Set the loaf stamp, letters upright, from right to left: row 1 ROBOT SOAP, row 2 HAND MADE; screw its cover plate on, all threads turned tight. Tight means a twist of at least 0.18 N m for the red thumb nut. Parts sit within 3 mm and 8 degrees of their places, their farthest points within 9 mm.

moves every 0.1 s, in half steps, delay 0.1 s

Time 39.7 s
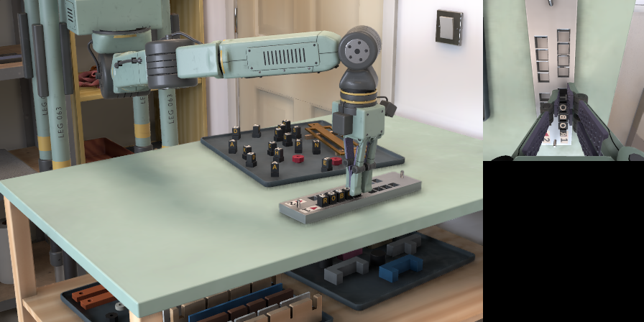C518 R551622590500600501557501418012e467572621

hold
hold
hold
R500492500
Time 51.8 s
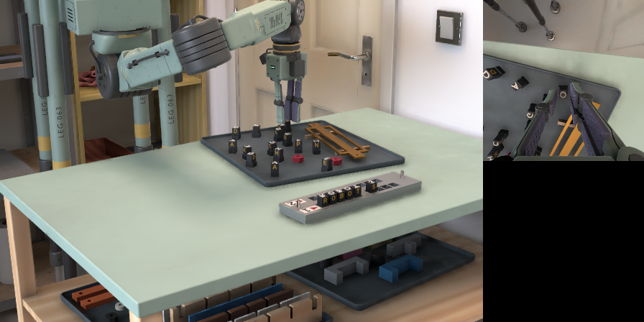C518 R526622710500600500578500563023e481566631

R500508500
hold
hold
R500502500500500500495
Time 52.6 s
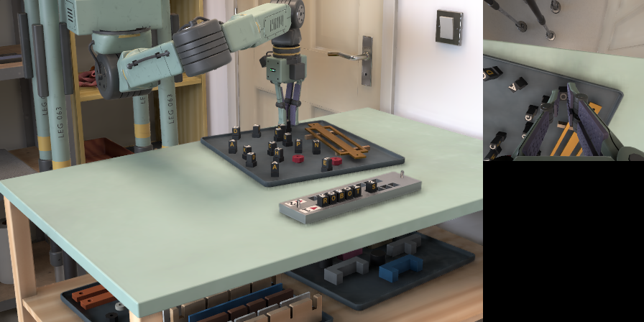C518 R526623710500600500577500563012e481567631

R500486500
R500468500
R501446496500502500500
R503436488500504500500
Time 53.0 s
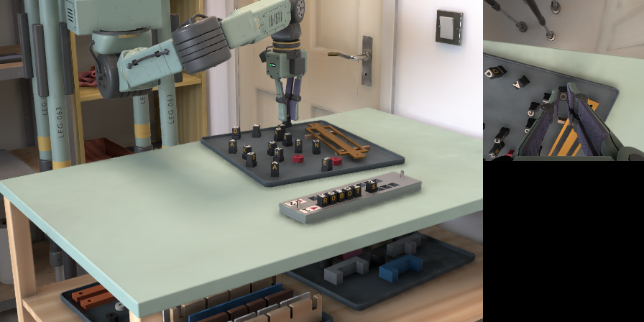C518 R526619710500600500577500563012e481565631

R510446467500514500500
R517468444500524500500
R526486414500536502500
R536496391500546500500
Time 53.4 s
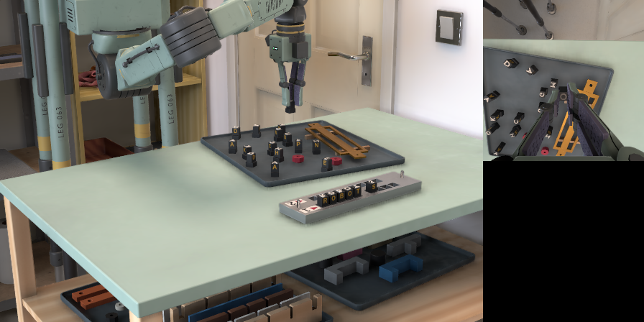C518 R528609701500600501585500553012e476561630

R539500376498552500500
R538502373498554500500
R541500370498554500500
R541500368498554500500
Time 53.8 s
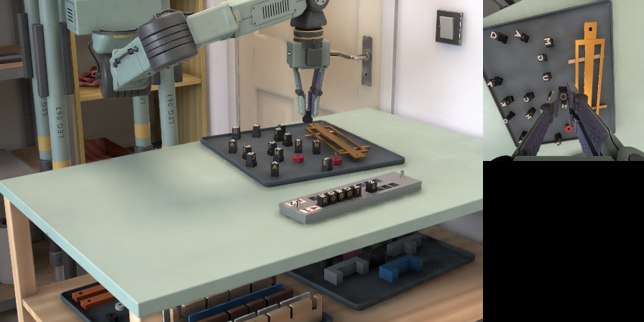C518 R537609676500600501598500518012e466562624

R541502368498554500500
R541502368498556500500
R540502372498556500500
R542504374498554500500
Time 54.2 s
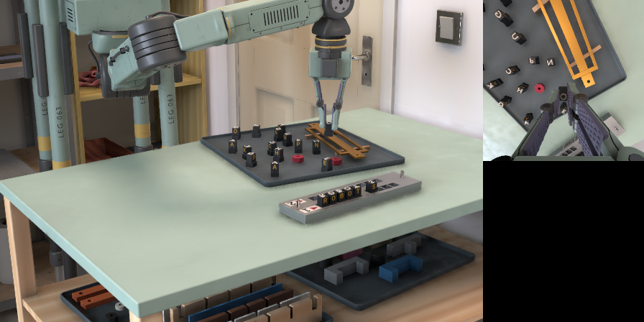C518 R546609648499600501598501478012e461563622

R542506372498554500500
R543508368498554500500
R540510372496554499500
R539512380496552499500
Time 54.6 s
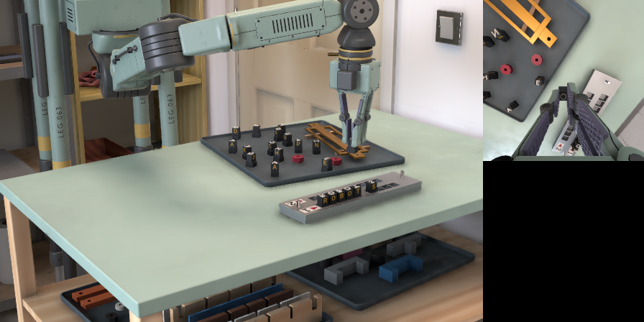C518 R555610622499600502582502443012e465564623

R535510395496546499500
R530508415499536498500
R522504443497524497500
R515504464496514499500
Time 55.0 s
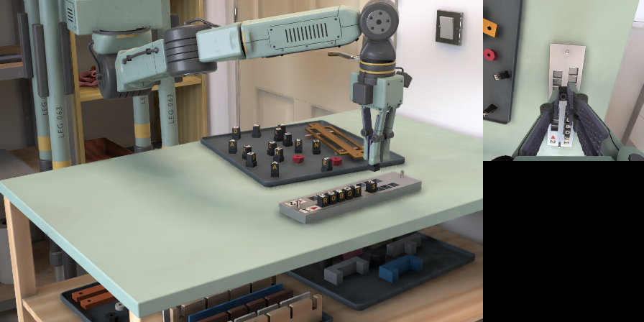C518 R561612601500600502561501421012e476567627

R510502486498506500500
hold
hold
hold
R500512500
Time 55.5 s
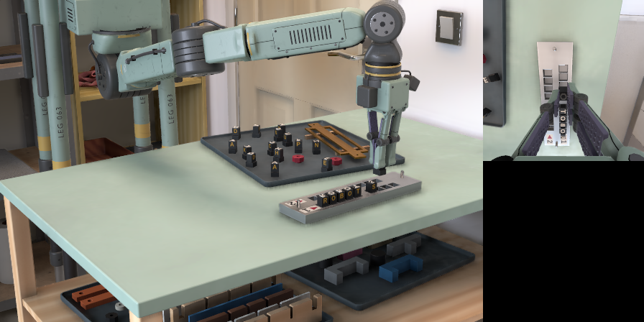C518 R563612598500600500557500418012e480568629

R500526500
R500532500
R500530500
R500522502
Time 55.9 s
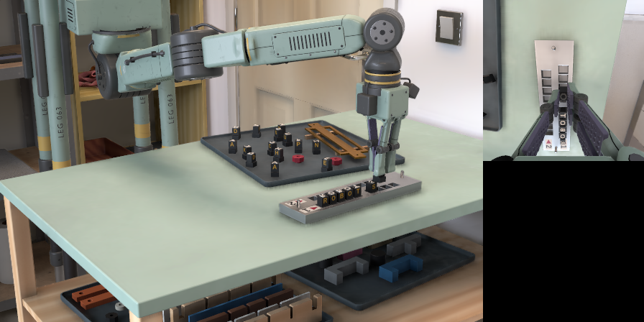C518 R563616598500600500558500418012e479570628

R500520500
R500518500
R500516500
R500510500
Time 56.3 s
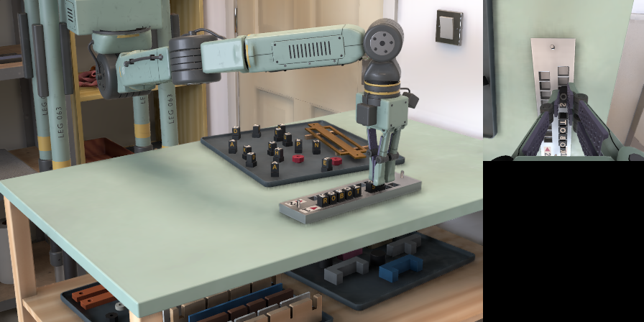C518 R563621598500600500558500418012e478572627

R500506500
hold
hold
R500504500500500502511
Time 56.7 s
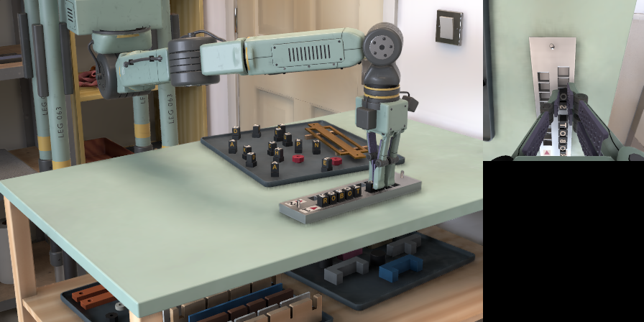C518 R563622598500600500558500418012e478573627

hold
R500502500500500500500
hold
R500490500
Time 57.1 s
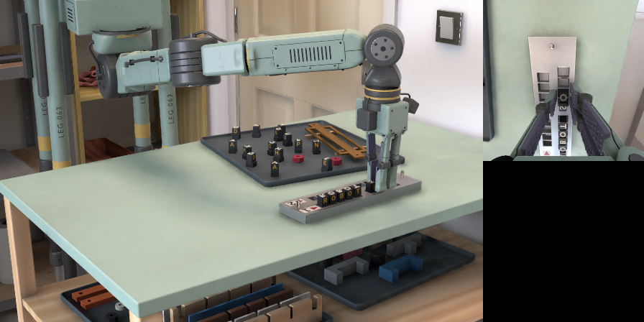C518 R563623598500600500558500418023e478573627

R502478500
R499466506
R492456515500498500500
R479462536500492500500
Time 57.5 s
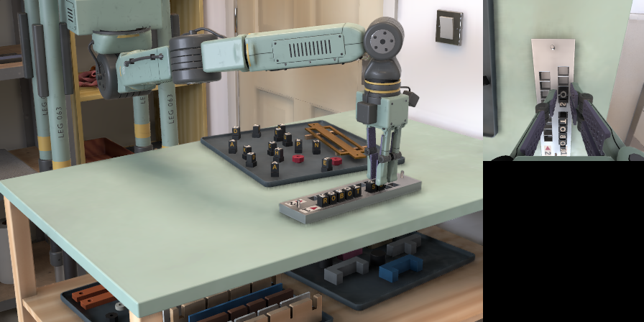C518 R563619599500600500558500418023e478571627

R466476564500486500500
R452490591500482500500
R443498612502478500500
R436500625502476500500
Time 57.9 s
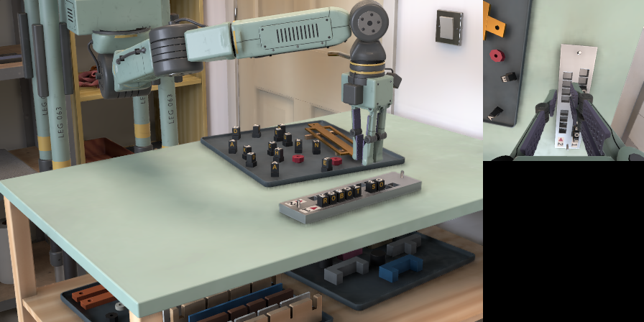C518 R556613611500600500564499423023e467566623

R432500632501474502500
R432500630501474502500
R434500630504474501500
R432502630504474501500
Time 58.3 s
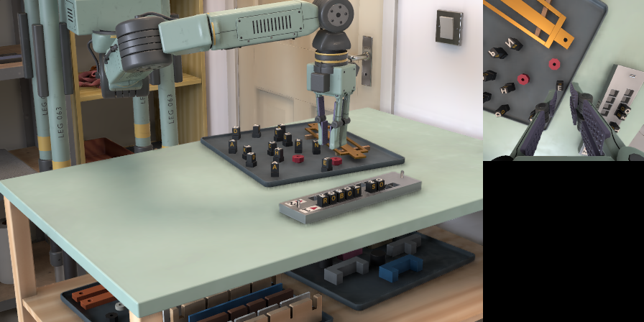C518 R542613637500600499577499436023e454562620

R432502632502474500500
R432504632501474502500
R432506632501474502500
R434508630503474503500e520500503
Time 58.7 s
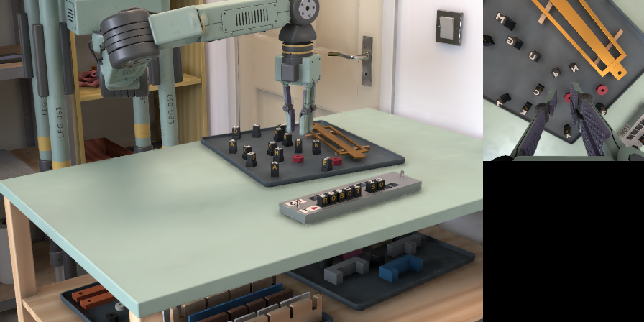C518 R528613663501600499588499452023e449560620

R437510627504474501500e539524499
R442510614502478500500e549522503
R450508597502482500500
R463504571501486502500
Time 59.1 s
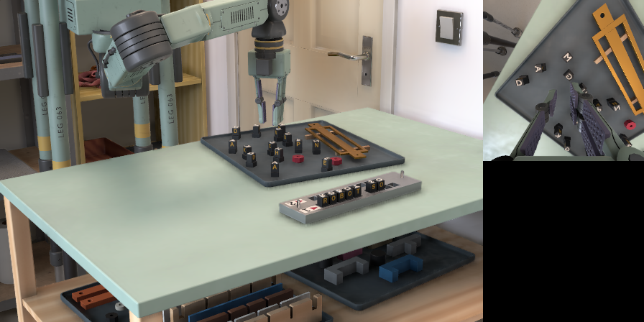C518 R514615689501600499595499468023e455561621

R474504549501490502500
R488504526502494500500
hold
hold
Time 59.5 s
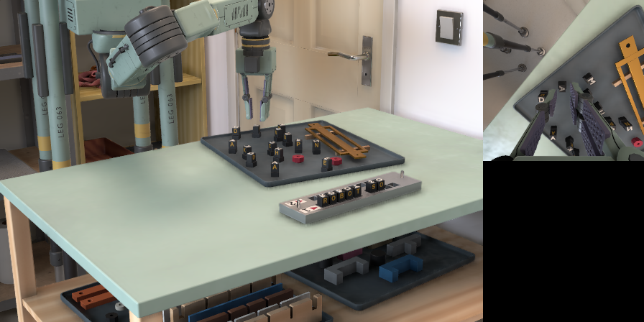C518 R508616700500600499597499476023e461560623

hold
R500516502
R500532502
R500534500
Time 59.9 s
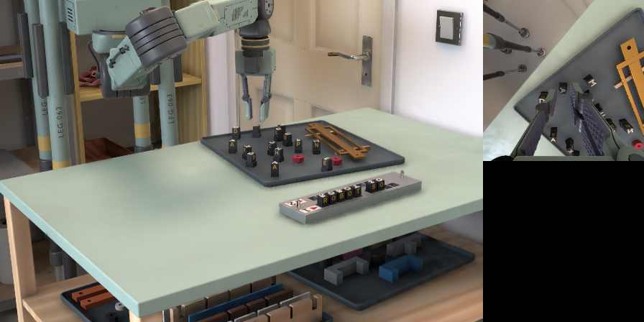C518 R508617700500600500597500476023e461560623

R500524500500502500486
R500514500
R500506500
hold
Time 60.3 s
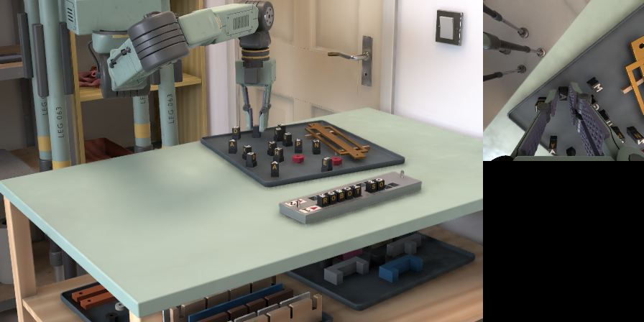C518 R508623700500600500597500475013e462562622

hold
hold
R500486500500500500496
R500468500
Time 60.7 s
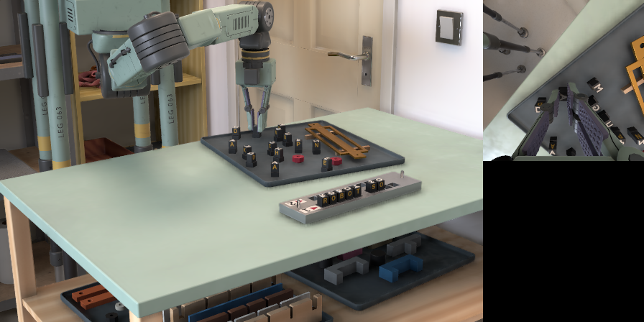C518 R508623700500600500597500475012e462562622

R503446497
R506436491
R517448471500506500500
R528468449500510502500
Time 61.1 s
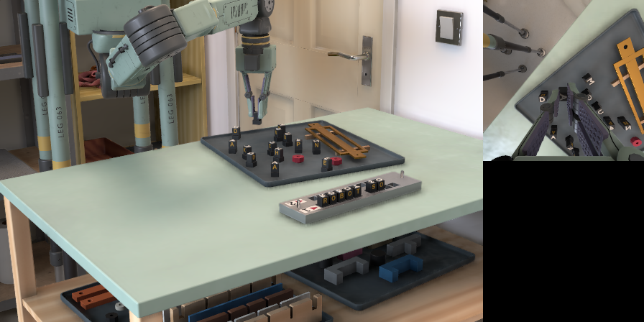C518 R508613699500600500597500475012e460559623

R545486422501516502500
R556496402500520500500
R563500388498524500500
R565500388498524500500
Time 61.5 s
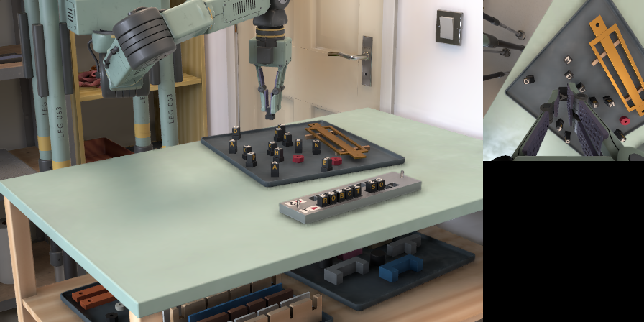C518 R517609685499600501594501465012e454561621

R566500386499522498500
R567502380499524498500
R567502380498524500500
R568502386498524500500
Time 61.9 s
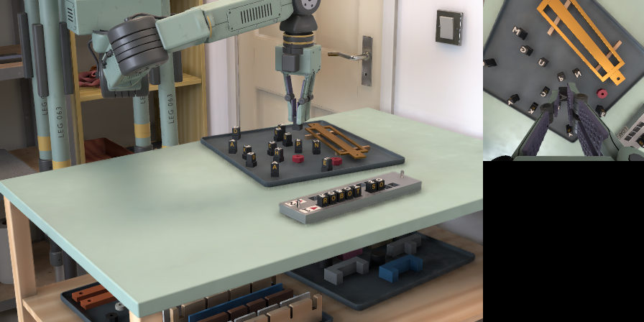C518 R533609658499600502585502447012e453564619

R568502386497524497500
R568504385497524497500
R568506385496522499500
R569508383496522499500
